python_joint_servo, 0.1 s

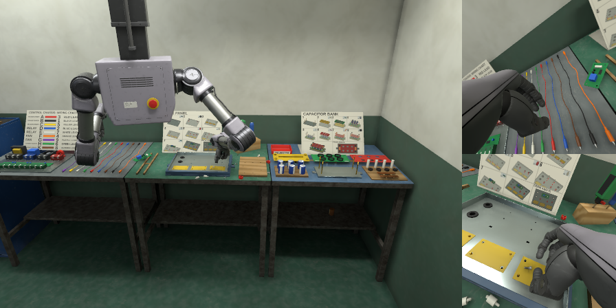R joints -41 35 119 24 -39 41, 284 -352 849, -1 36 -93, 96 -25 -11, 7, tips 15 30 109, 22 62 110, 5 44 74, -11 40 66, -27 38 60. L joints 3 12 125 10 -90 6, 460 309 1008, 0 0 -100, -100 0 0, 19, tips 15 -30 124, 22 -63 125, 5 -64 125, -12 -63 122, -32 -65 109. Torso joints 552. Base. Camera -1302 -136 1599, 90 -18 -40, -20 -98 -1
right.servo_j([-0.708, 0.614, 2.079, 0.414, -0.674, 0.717])
right.gripper.move(0.007)
right.move_thumb(0.015, 0.030, 0.109)
right.move_index(0.022, 0.062, 0.110)
right.move_middle(0.005, 0.044, 0.074)
right.move_ring(-0.011, 0.040, 0.066)
right.move_little(-0.027, 0.038, 0.060)
left.servo_j([0.046, 0.203, 2.174, 0.168, -1.568, 0.112])
left.gripper.move(0.019)
left.move_thumb(0.015, -0.030, 0.124)
left.move_index(0.022, -0.063, 0.125)
left.move_middle(0.005, -0.064, 0.125)
left.move_ring(-0.012, -0.063, 0.122)
left.move_little(-0.032, -0.065, 0.109)
torso.move(0.552)
base.move(0.000, 0.000, 0.000)

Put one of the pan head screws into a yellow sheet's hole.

right.servo_j([-0.684, 0.632, 2.053, 0.518, -0.669, 0.587])
right.move_middle(0.005, 0.044, 0.073)
left.servo_j([0.045, 0.206, 2.174, 0.169, -1.567, 0.113])
left.gripper.move(0.018)
left.move_thumb(0.015, -0.030, 0.125)
left.move_ring(-0.012, -0.062, 0.122)
left.move_little(-0.032, -0.064, 0.109)
